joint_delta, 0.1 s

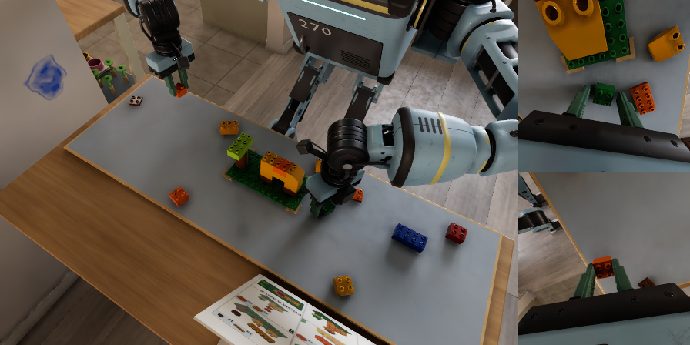R joints 134 71 -105 130 88 -83 -20, 403 -310 65, -1 0 -100, 98 -19 -1, 30. L joints 122 43 -96 109 84 -83 -50, 499 188 29, 0 0 -100, -90 45 0, 48. Torso joints 265. Base. Camera 877 240 660, -49 -29 -82, -53 85 1

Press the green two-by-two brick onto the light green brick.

R500500500500500500500470 L500502500502498502501500
